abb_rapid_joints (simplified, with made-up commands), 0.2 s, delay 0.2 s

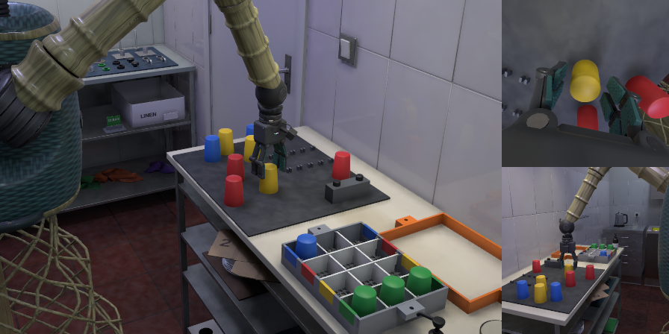R joints 132 -4 20 104 -23 -31 105, 706 -16 78, 0 0 -100, -93 -37 0, 67. Torso joints 688. Base. Camera 227 -1512 841, 25 87 -44, 96 -27 1
MoveAbsJ [131.8,-4.3,19.8,104.3,-23.5,-30.6,105.2], v10, fine, tool0;
g_MoveTo 66.7;
Set_torso [687.8];
Set_base [0.0,0.0,0.0];

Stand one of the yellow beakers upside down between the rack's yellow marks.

MoveAbsJ [131.8,-4.3,19.8,104.3,-23.5,-30.5,105.2], v10, fine, tool0;
g_MoveTo 42.6;
Set_base [0.2,0.0,0.0];
